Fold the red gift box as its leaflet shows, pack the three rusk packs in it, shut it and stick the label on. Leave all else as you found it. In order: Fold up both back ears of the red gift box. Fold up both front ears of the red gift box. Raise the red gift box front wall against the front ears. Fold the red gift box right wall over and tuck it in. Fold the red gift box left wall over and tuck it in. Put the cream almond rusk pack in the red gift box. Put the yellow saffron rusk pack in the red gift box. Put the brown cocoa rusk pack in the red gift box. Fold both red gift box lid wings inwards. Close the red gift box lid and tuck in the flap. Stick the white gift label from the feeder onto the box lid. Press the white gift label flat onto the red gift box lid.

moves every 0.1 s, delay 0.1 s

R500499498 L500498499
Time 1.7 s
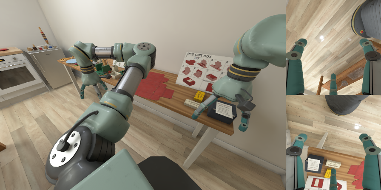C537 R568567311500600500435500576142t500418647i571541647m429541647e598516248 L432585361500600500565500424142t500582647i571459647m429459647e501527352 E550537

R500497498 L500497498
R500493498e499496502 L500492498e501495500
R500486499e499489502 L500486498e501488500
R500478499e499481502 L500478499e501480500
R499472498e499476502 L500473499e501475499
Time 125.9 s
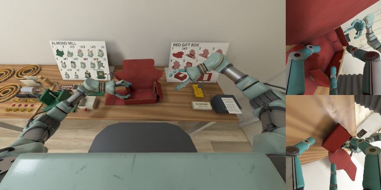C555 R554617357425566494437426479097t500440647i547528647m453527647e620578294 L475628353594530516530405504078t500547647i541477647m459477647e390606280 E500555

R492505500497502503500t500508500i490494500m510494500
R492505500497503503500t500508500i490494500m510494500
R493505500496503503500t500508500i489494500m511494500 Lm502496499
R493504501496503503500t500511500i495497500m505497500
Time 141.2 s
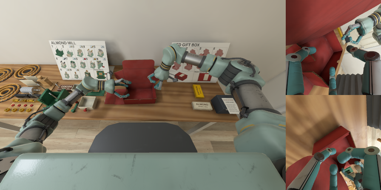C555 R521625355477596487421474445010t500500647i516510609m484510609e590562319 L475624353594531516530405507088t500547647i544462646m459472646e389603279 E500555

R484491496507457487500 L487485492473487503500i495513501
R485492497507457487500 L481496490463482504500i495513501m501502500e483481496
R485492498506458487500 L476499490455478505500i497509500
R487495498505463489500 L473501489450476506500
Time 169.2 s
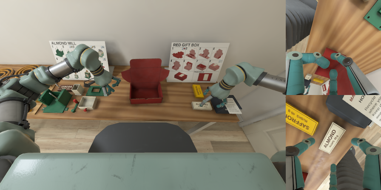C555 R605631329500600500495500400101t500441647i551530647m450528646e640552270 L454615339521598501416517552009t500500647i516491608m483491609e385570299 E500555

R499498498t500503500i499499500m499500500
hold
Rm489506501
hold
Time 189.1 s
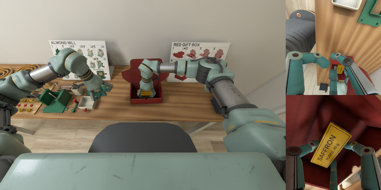C555 R506640351500600500505500400072t500449646i534521646m466521646e570564325 L441615328520598502444510582009t500500647i516491608m483491609e373565286 E500555

R506447499500502501500 L464498471507533500500
R512446496499505501500t500501500i506503500m494503500 L466498472507531501500
R529457491498512503500t500504500 L476498480505522501500
R545472486497519504500
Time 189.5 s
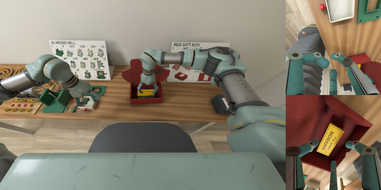C555 R510623350499600499500499400080t500449646i540524646m460524646e576553325 L429615319521598503477502597009t500500647i516491608m483491609e365561271 E500555

R560484482496525505500 L499499497
R565490481496528506500
R566492480496529506500
R565492479496529506500
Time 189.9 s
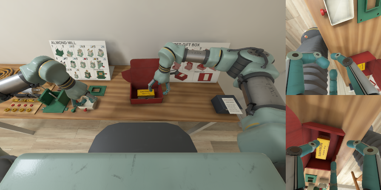C555 R528619345492600497472495404080t500451646i541524646m459524646e594553319 L428615319521598502480502598009t500500647i516491608m483491609e364560270 E500555

R565492479496528505500
R565492479496528505500
R566492480496528505500
R562493480496527505500
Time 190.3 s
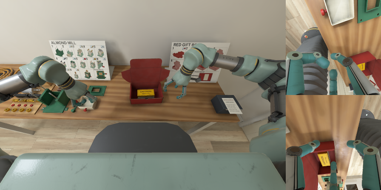C555 R554616338483599497439487422080t500451646i541524646m459524646e621555299 L428615319521598502480502598009t500500647i516491608m483491609e364560270 E500555

R544495486497519504500
hold
hold
hold
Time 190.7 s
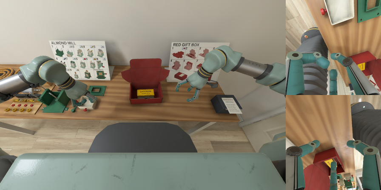C555 R564615335479598497427482434080t500451646i541524646m459524646e629555289 L428615319520598502480502598009t500500647i516491608m483491609e363561271 E500555

hold
hold
hold
L501498497
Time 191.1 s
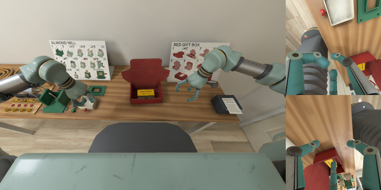C555 R564615334479598497427483434080t500451646i541524646m459524646e630555289 L428615319521598502480502598009t500500647i516491608m483491609e364560270 E500555

L500498497
hold
hold
hold
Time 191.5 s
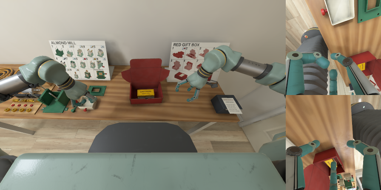C555 R564615335479598497427483434080t500451646i541524646m459524646e629555289 L428615318521598502480502598009t500500647i516491608m483491609e363560270 E500555

B501501500
B508506495
B520515488
R499499501 B531524481
B535528480
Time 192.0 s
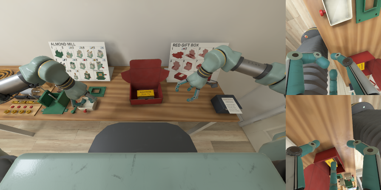C555 R564615336479598498427483434080t500451646i541524646m459524646e626556293 L427614320520598503480501598009t500500647i516491608m483491609e360561276 E500555

B531525483
B519516489
hold
hold
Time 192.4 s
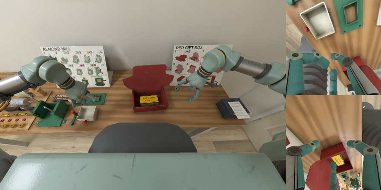C556 R565615333480598496427483434080t500451646i541524646m459524646e633555285 L429616317521598501480503598009t500500647i516491608m483491609e366560266 E500555

hold
hold
hold
hold
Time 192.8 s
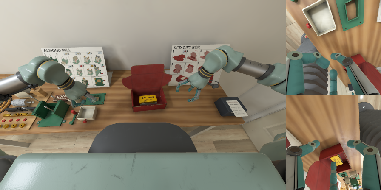C555 R564614335479598498427483434080t500451646i541524646m459524646e628556291 L427614319520598503480501598009t500500647i516491608m483491609e362561272 E500555

hold
L500498497500500500500
hold
hold
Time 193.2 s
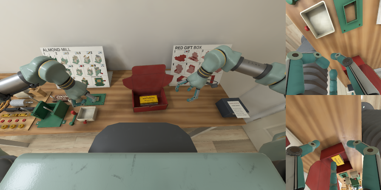C555 R564615334479598497427483434080t500451646i541524646m459524646e630555288 L428615318521598502480502598009t500500647i516491608m483491609e364560269 E500555

hold
hold
Lt500505502i501499505m499499505
Lt500527508i510494523m490494523
